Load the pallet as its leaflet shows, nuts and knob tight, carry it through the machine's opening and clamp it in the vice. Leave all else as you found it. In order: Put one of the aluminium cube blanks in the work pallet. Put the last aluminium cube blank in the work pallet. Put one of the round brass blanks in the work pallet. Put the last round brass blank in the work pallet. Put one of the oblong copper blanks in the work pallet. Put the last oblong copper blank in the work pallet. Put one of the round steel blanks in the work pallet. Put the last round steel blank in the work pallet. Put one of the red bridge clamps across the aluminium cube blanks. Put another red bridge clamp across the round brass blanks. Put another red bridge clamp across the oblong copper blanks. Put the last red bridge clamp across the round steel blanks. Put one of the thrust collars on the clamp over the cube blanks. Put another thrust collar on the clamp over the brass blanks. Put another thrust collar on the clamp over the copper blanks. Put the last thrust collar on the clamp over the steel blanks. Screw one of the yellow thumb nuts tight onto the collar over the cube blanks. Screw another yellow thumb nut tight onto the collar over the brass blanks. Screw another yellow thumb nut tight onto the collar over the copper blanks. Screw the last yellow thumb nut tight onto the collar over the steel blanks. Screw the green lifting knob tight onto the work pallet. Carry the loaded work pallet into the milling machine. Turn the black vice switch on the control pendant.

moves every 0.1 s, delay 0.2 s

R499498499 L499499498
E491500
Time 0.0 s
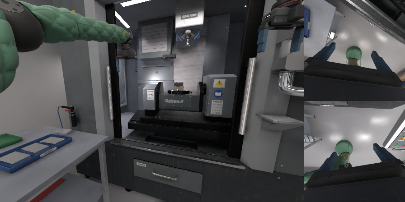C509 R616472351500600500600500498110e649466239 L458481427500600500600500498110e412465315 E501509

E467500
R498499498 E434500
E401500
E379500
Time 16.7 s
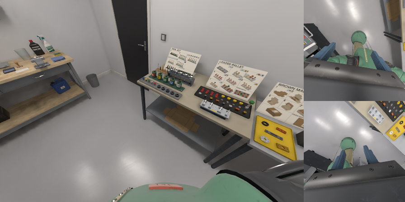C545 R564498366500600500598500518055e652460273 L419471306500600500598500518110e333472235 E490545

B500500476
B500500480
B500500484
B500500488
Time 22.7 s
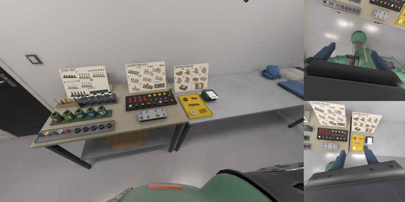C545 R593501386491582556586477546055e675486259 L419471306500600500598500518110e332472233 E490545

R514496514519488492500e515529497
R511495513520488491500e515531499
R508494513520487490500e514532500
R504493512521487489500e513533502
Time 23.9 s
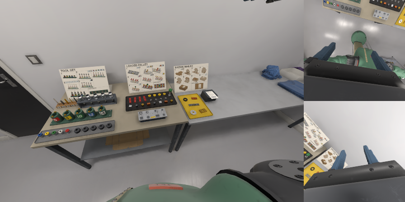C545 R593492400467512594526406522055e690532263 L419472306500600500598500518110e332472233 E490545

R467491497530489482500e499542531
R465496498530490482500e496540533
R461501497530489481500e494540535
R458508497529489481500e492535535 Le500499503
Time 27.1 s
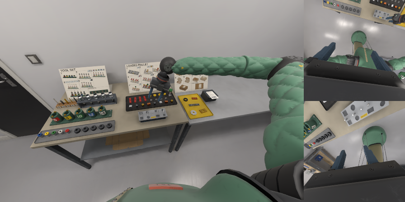C545 R504616366472595483596527497055e642553349 L419471305500600500598500518110e333472232 E490545

R512510509509493489500
R511508507507493490500
R510506507506494491500
R509505506505496493500
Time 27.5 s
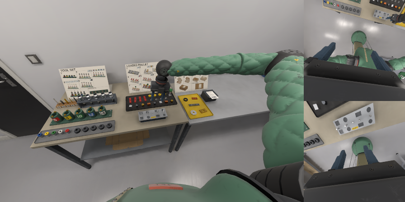C545 R508621370488599492599513510055e638550352 L419472305500600500598500518110e333472232 E490545

R507503505505497494500
R506502503503497496500
R504501501502498498500e495496503
R502500500501499499500e495497503
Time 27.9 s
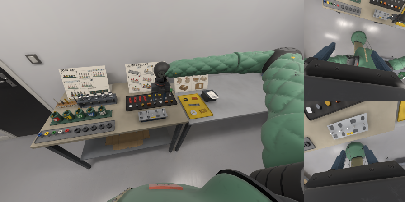C545 R511623372498600499599502516055e636548354 L419472305500600500598500518110e333472232 E490545

hold
hold
hold
hold
hold
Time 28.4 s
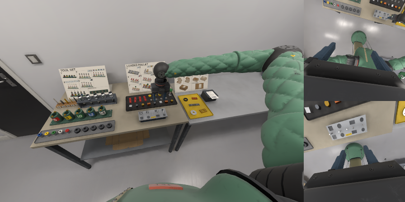C545 R512624373500600500598500518055e635547354 L419471305500600500598500518110e333472232 E490545

R503499500
hold
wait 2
R497507504
R494516509
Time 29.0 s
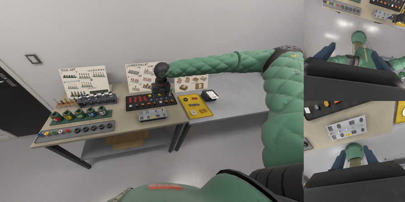C545 R512624373500600500598500518055e635547354 L419471305500600500598500518110e333472232 E490545

R490527516
R487533520501500500497
R486538522
R486538522500499500500e473518515
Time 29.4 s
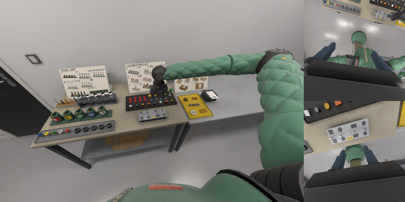C545 R509633379500600499598500518055e632550357 L419471305500600500598500518110e333472232 E490545

R486537522
R486535521501500500500
R489528516
R492521511
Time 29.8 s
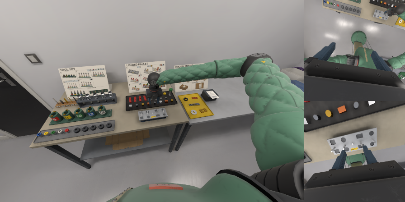C545 R502650389501600499598499519052e620559363 L420470305500600500598500518110e333471231 E490545

R497510506501500501497
hold
hold
hold
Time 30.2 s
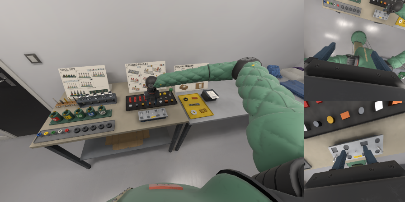C545 R499657393500600500598500519049e616563364 L420470305500600500598500518110e333471231 E490545

hold
hold
R501490499
R498484500
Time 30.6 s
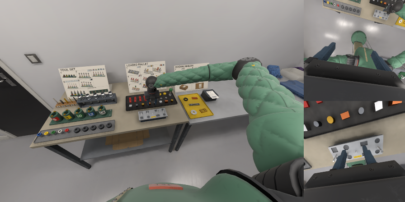C545 R499656393500600500598500519049e616563364 L420470305500600500598500518110e333471232 E490545

R482493505500502500500
R464508511500504500497
R455516514500505500500
R454517514500505500500e448515516
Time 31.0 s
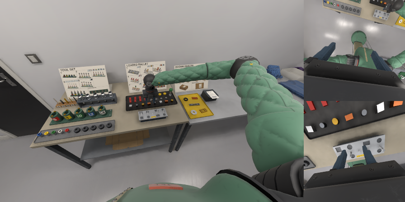C545 R493654395500600500599500517049e613562366 L420470305500600500598500518110e333471232 E490545

R454517514501505500500e447514514
R456516514501506500500e449515511
R456517513501506501500
R455515514501505501497
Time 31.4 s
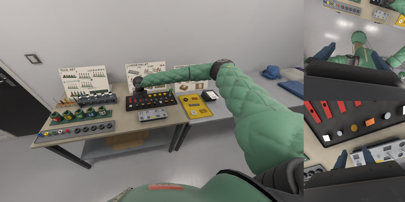C545 R474663401501600500600499509046e594568372 L419472305501600500598499518110e334471231 E490545

R456515513501505500500
R459514512501505500500
R475509508
R492503502500501501500
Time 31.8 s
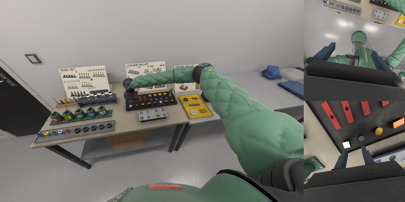C545 R452671408501600500600499500043e568576375 L420471305500600500598500518110e334471231 E490545

hold
hold
hold
hold
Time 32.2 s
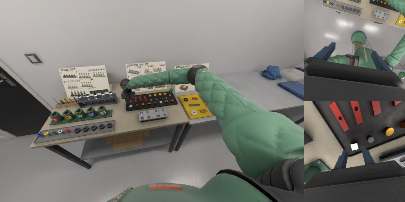C545 R450672408501600500600499499043e566577375 L421471305500600500598500518110e335471231 E490545

R500510500
R501521500501499500500
R501523499
R502518499500499500500
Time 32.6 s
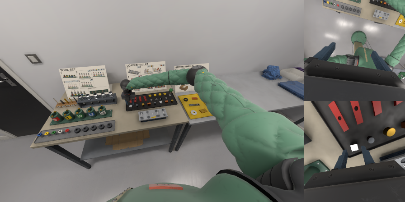C545 R450677409500600500600500499043e565580375 L420471305501600500598499518110e334471232 E490545

R502509499
hold
hold
R501498499500500500460
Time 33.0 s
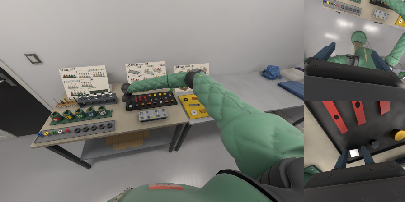C545 R450682408501600500600499500043e564582374 L420471305500600500598500518110e334471231 E490545

R501499499500500500460
R501499499500500500460
R501499499500500501461
hold
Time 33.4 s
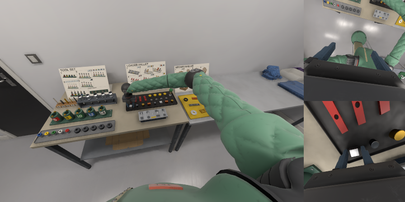C545 R450682409501600500600499500023e564583374 L420471305500600500598500518110e334471232 E490545

hold
hold
hold
hold
hold
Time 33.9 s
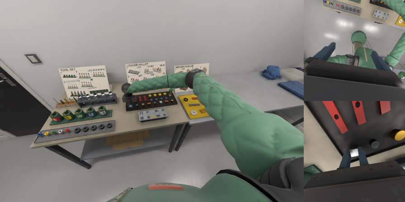C545 R450682408500600500600500500023e564583374 L420471305500600500598500518110e334471231 E490545

R502482499
R504468497
R514471488500498500500
R525485476500495500500
R532491472500494500500
R533493471500493500500
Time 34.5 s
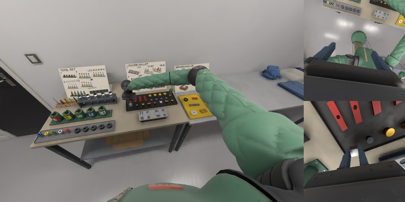C545 R452674406500600500600500501023e569578374 L420471305500600500598500518110e334471231 E490545

R532494471500493499500e527493497
R531494471499494499500e526494496
R530493471499494500500e527495495
R529494473499494500500
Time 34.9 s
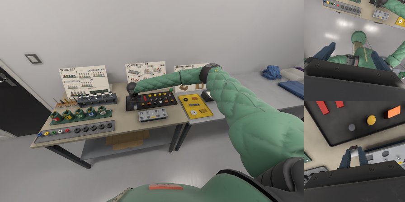C545 R467670393500600501599500512023e586573373 L420471305500600500598500518110e333471232 E490545

R518501483
R508507493500499500500
R501507498
R500502500
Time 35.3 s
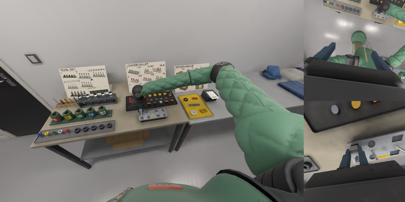C545 R476670385500600500598500519023e595572371 L420471305500600500598500518110e333471232 E490545

hold
hold
hold
hold
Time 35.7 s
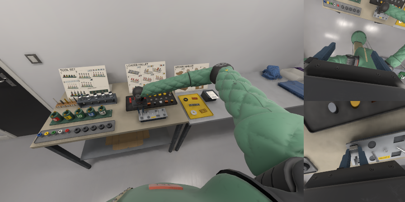C545 R477672384500600500598500519023e595573371 L420471305501600500598499518110e334471231 E490545

R501500499
R501501499
R501502500
R501503500
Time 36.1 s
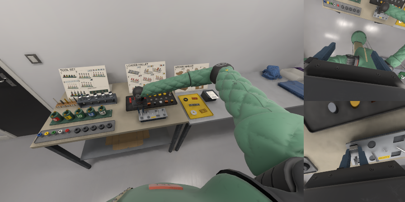C545 R476672384500600500598500519023e594573371 L420471305500600500598500518110e333471232 E490545

R501504499
R501504499
hold
hold
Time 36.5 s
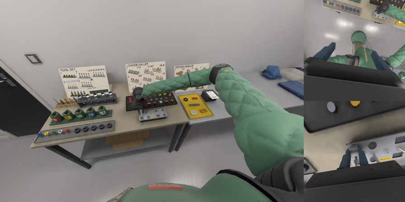C545 R476674384500600500598500519023e594574371 L420471305500600500598500518110e334471231 E490545

R501500499500500500511
hold
hold
R501499499
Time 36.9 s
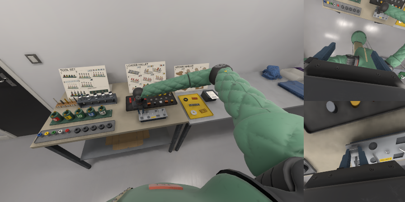C545 R476674385500600500598500519031e594574371 L420471305500600500598500518110e333471232 E490545

R501496499
R502483499
R504472501
R518479514500497500500
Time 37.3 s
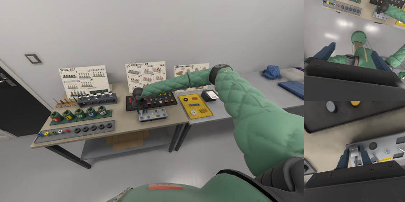C545 R477672384500600500598500519034e595573371 L420471305500600500598500518110e334471231 E490545

R534495526500495500504
R543503534500495500500
R544504535500495500506e523498492
R542504534500494500500e519498493
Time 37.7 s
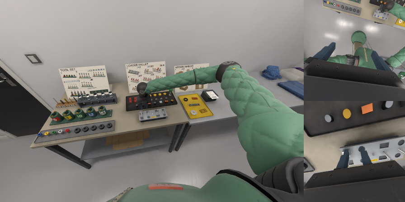C545 R489668395500600500597500524038e605570369 L420471305500600500598500518110e334471232 E490545

R541504534500494500500e517501493
R541503534500495500500e518502492
R542503534500495500503e515502493
R542504533501495500500e514502493
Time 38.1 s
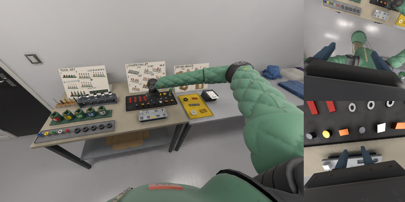C545 R503670408500600500595500532040e612568366 L420471305500600500598500518110e333472231 E490545

R540503531501495500500e510502495
R525501519
R510500506500499500500
R501499500
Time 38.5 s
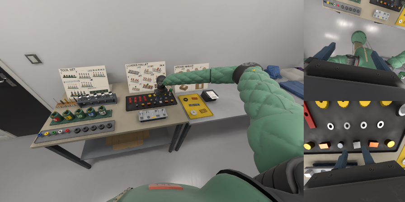C545 R520672422500600500592500538043e620568362 L420471305500600500598500518110e333471231 E490545

hold
hold
hold
hold
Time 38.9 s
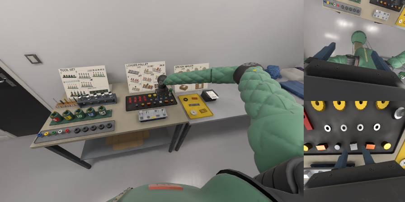C545 R521672423500600500592500539043e621568361 L420471305500600500598500518110e333471231 E490545

R500498499
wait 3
R500511498500505500500
R500522498500509500500
R500524498500507500500
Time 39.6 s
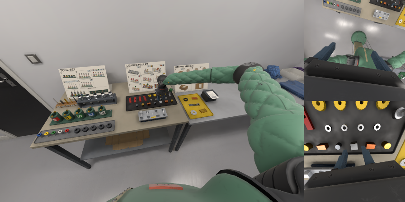C545 R520674423500600500593500536043e620569362 L420471305500600500598500518110e333471231 E490545

R501518499
R501510499
hold
hold
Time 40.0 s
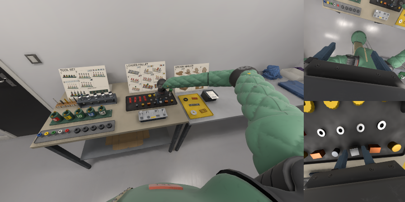C545 R520682422500600500595500530043e619573362 L420471305500600500598500518110e333471231 E490545

R501498499501500500460
R501499499500500500460
R501499499500500500460
R500499499500500500463
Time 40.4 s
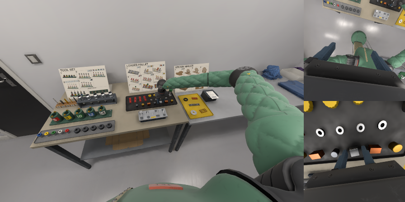C545 R520682422500600500595500530037e619573362 L420471305500600500598500518110e333471231 E490545

hold
hold
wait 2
R501482499
R500467498
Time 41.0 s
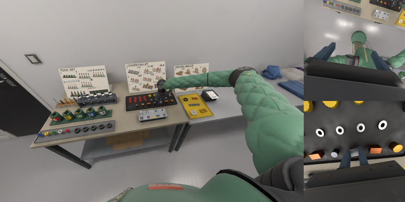C545 R520682422500600500595500530023e618573362 L420471305500600500598500518110e333471231 E490545

R494463491
R486468481500501500500
R478477471500502500500e492492505
R472484465500503500500e487495507
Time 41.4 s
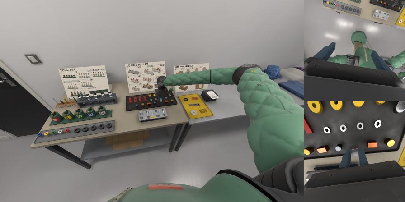C545 R518670419500600500595500530023e621567361 L420471305500600500598500518110e333471231 E490545

R469488462e484499508
R469489462499502500500e484499508
R469488461499503500500
R469487461500503500500
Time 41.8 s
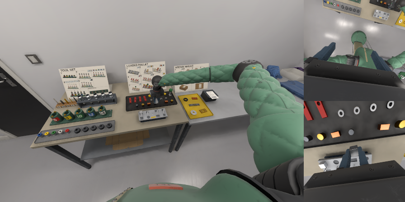C545 R508664407500600501596499527023e618565363 L420471305500600500598500518110e333472232 E490545

R470488461500502500500
R470488461500502500500
R470488461500503501500
R470489462e475501509
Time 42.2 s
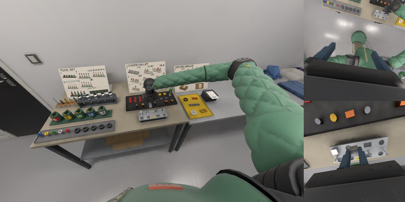C545 R493659388501600500597499523023e609564367 L420471305500600500598500518110e333471231 E490545

R476497468499502500500e474502509
R481505475e477508507
R490519485500501500500e483516504
R497528495
